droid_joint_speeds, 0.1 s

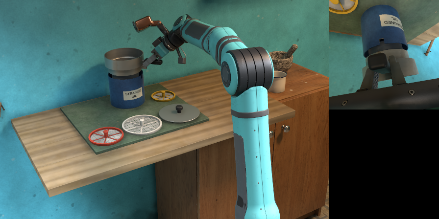R joints -6 10 89 45 58 -71, 834 221 199, 36 65 -67, -87 49 0, 22. Base. Camera -861 366 827, 89 -11 -44, -14 -99 -4

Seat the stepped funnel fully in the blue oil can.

[0.00, 0.01, 0.10, 0.05, -0.08, -0.09, 1.00, 0.000, 0.000, 0.00]
